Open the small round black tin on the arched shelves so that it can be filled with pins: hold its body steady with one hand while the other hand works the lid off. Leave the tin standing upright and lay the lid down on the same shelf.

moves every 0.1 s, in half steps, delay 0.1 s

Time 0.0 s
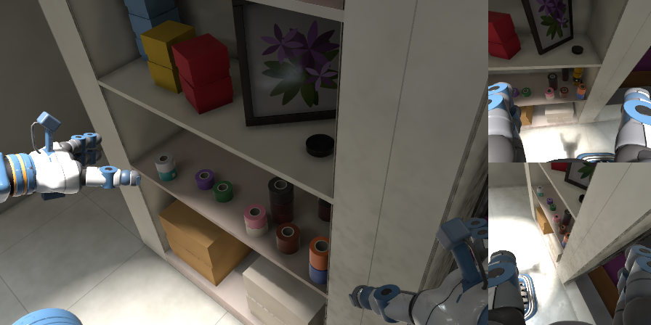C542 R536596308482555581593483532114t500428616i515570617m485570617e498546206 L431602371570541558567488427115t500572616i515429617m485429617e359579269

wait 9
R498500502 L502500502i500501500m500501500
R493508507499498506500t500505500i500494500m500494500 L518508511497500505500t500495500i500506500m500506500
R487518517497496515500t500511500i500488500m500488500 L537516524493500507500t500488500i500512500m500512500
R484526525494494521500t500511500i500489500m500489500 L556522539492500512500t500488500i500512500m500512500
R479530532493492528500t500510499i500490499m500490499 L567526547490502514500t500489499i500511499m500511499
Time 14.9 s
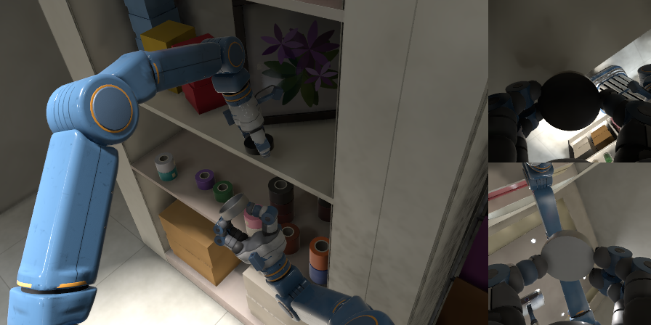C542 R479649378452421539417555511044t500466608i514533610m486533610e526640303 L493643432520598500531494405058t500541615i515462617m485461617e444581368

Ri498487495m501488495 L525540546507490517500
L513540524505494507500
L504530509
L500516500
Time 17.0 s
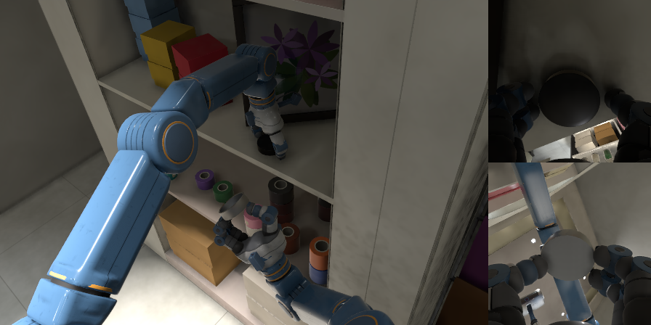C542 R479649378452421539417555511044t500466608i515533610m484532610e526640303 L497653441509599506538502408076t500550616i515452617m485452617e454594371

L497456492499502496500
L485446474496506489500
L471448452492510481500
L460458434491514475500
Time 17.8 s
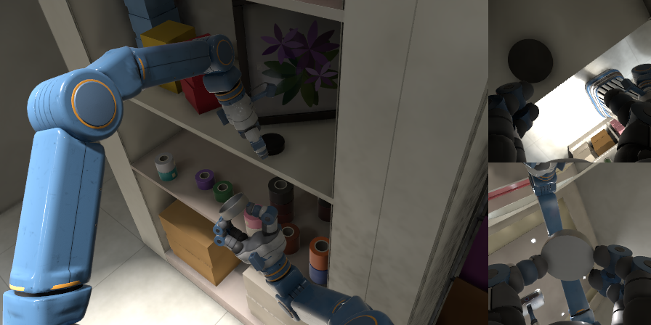C542 R479649378452421538417555511044t500466608i515533610m485532610e526640304 L486638421536593495523486404075t500550616i515452617m485452617e425566359

L456480425488516468500
L455482423488516468500
L455482423488516468500
L456482425488518468500
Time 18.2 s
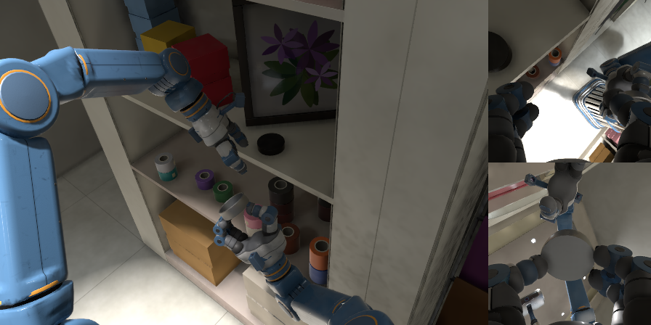C542 R479649378452421538417555511044t500466608i515533610m485532610e526640304 L477634405556581482507474404075t500550616i515452617m485452617e412559350

L458484424490518469500
L469492430491514473500
L483502442492510479500
L499514462494506487500
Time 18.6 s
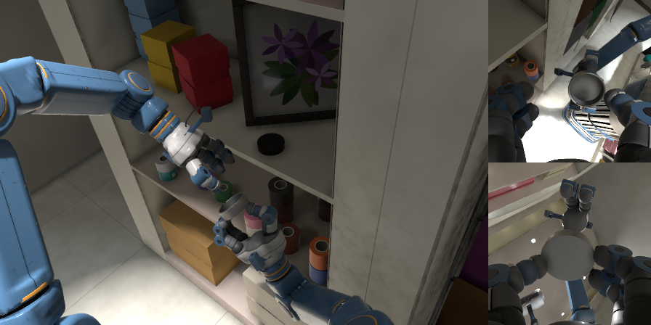C542 R479649378452421538417555511044t500466608i515533610m484532610e526640304 L469632389569567471490469406075t500550616i515452617m485452617e406555344

L508520478497504494500
L508514490
hold
hold
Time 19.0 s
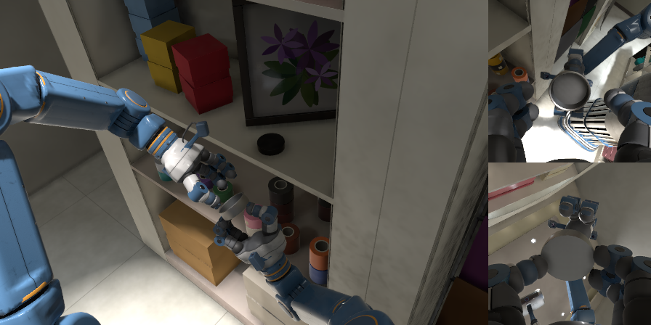C542 R479649378452421539417555511044t500466608i515533610m485532610e526640303 L470635385571563468487467406075t500550616i515452617m485452617e406556344

hold
L507514495498500498500t500497500i500503500m500503500e494508509
L516526489t500495500i500505500m500505500
L516528489t500495500
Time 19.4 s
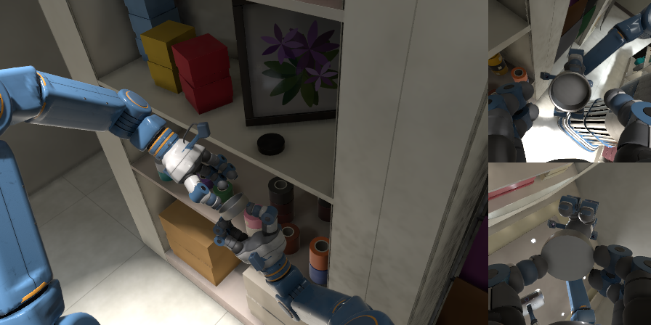C542 R479649378452421538417555511044t500466608i515533610m485532610e526640303 L472637384571562467487466407073t500549616i515453617m485453617e406557346

L516522489t500495500i500505500m500505500
L512516490t500495500i500505500m500505500
L507510493t500495500i500505500m500505500
Lt500495500i500505500m500505500
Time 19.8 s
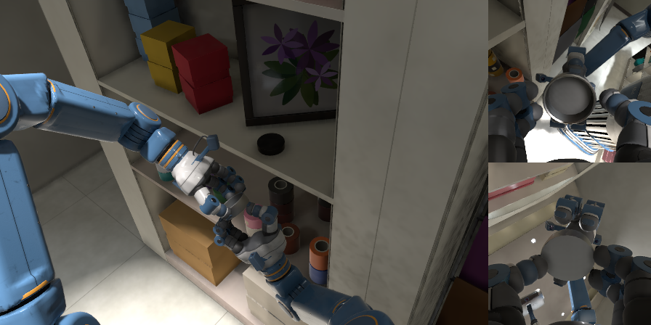C542 R479649378452421538417555511044t500466608i515533610m485532610e526640303 L475641382571562467486466407063t500543616i515458617m485458617e406558348

Lt500495500i500505500m500505500
Lt500501500i500505500m500505500
L500500500t500501500i500505500m500505500
Lt500495499i500503499m500503499
Lt500489498i500506499m500506499
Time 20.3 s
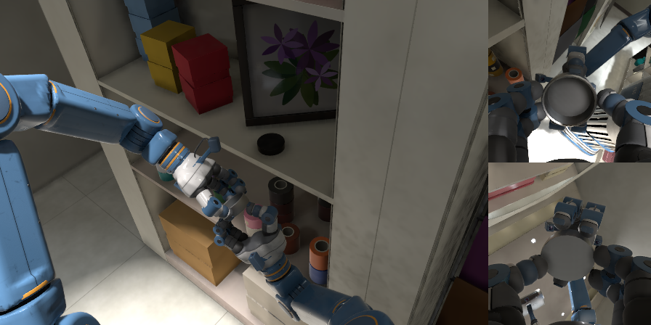C542 R479649378452421538417555511044t500466608i515533610m484532610e526640303 L475642382571562467487466407055t500541616i515463617m485463617e406558348

Lt500485497i500508498m500508498
Li500509498m500509498
Rt500511495i499490495m501491496 Lt500486497i500510498m500510498
Rt500504499i500496499m500497499
Rt500499500i500501500m500501500
Rt500498500i500502500m500502500
Rt500497501i500503500m500503500
Rt500497501i500504501m500504501
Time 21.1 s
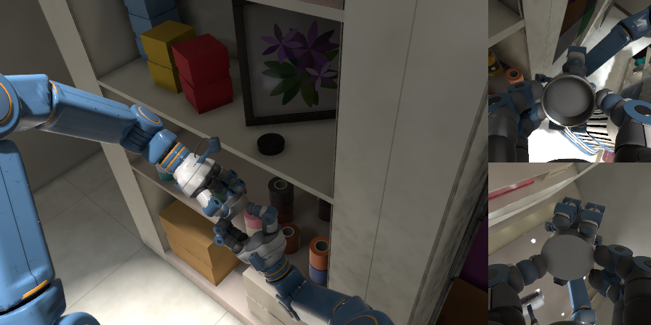C542 R479649378452421539417555511046t500465608i516534610m485533610e526640304 L475642382571562467487467407053t500538616i515463618m485463618e406558348

Rt500496502i500504502m500504502
Li498509498m503512497
R500500498 L500498500
R503506495 L499490508500498502500t500488496i497506498m506515496
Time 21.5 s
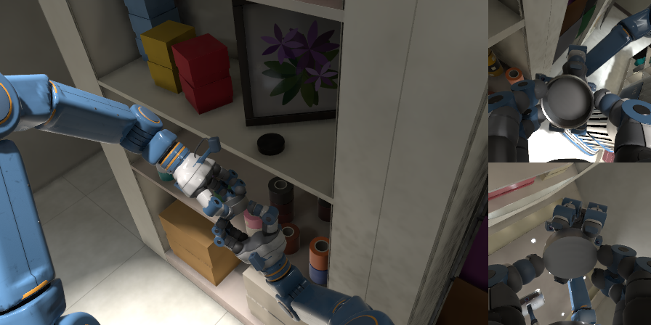C542 R479649378452421538417555511053t500461610i516538612m485537611e526640303 L475642382571562467487466407049t500536615i517468617m482462618e406558348

R509516492m500501500 L504484522501496506500
R518528485 L521488535504490511500
R523536482i499500499 L538494544505484517500
R523538482 L555500555506480523500i495507498m507516496
